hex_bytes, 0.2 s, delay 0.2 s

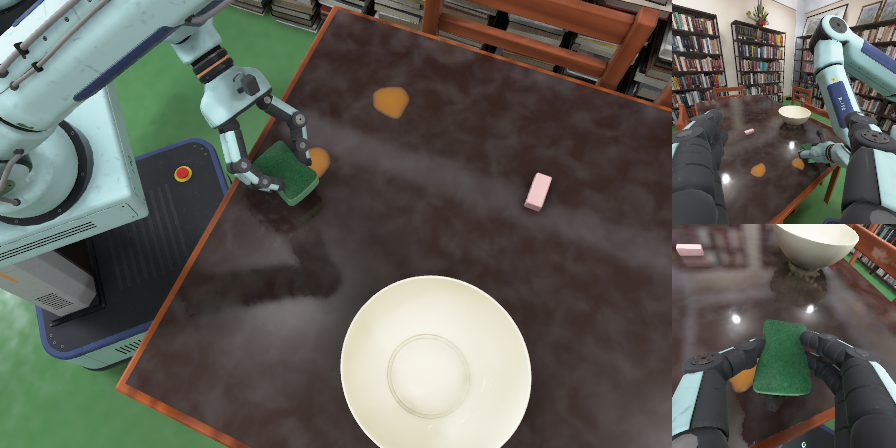R -127 802 437, 51 62 -60, -71 -9 -70, 43, tips 0 -34 177, 15 30 178, -15 33 178. L -139 498 769, 45 7 -89, -88 -11 -46, 152, tips 0 92 177, 15 -91 178, -15 -91 178. Camera 1586, -5 92 39, 100 6 0

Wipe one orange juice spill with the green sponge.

7FB7F87F880F8007FAD0D800800800800800800800800800800800800800800800000800800800800800800800800800
